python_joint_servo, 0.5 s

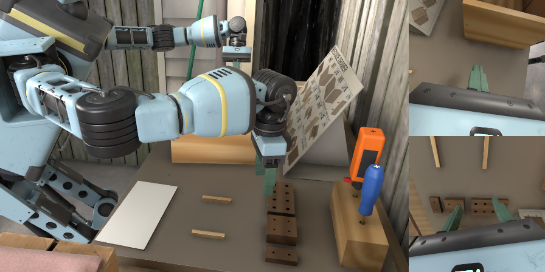R joints 125 60 -92 80 92 -92 24, 566 -449 113, 0 0 -100, 6 100 0, 68. L joints 110 28 -61 47 104 -98 96, 650 213 129, -15 -59 -79, -97 25 0, 0. Torso joints 345. Base. Camera 349 -1057 551, 12 88 -46, 99 -14 0
right.servo_j([2.188, 1.046, -1.600, 1.396, 1.600, -1.610, 0.412])
right.gripper.move(0.068)
left.servo_j([1.925, 0.486, -1.061, 0.813, 1.816, -1.710, 1.672])
left.gripper.move(0.000)
torso.move(0.345)
base.move(0.000, 0.000, 0.000)

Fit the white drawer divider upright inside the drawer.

right.servo_j([2.187, 1.045, -1.601, 1.393, 1.600, -1.609, 0.411])
left.servo_j([1.926, 0.483, -1.061, 0.808, 1.816, -1.710, 1.670])
base.move(-0.045, 0.078, -0.154)
